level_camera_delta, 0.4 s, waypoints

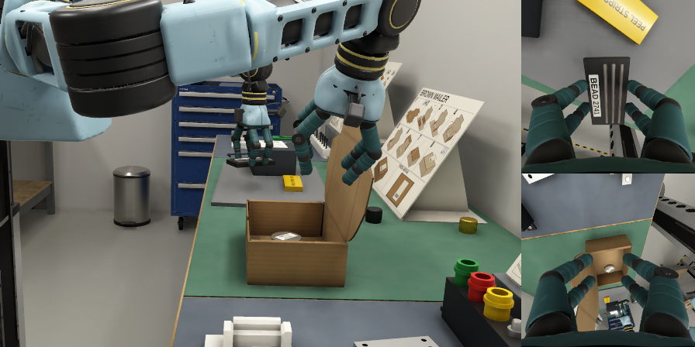R 96 145 720, -15 92 35, -98 -17 3, 39, tips 18 -28 131, 19 28 131, -19 28 131, -19 -27 132. L -10 269 1350, 0 100 0, 50 0 -86, 49, tips 19 31 130, 19 -34 131, -19 -33 131, -19 32 131. Base. Camera 357, 1 22 98, 100 -4 0

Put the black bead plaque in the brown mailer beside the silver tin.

R501500499500500500499t500500500i500500500m500500500r500500500 L527493342500465500485t500487497i500521496m500520495r500480495 B500500500
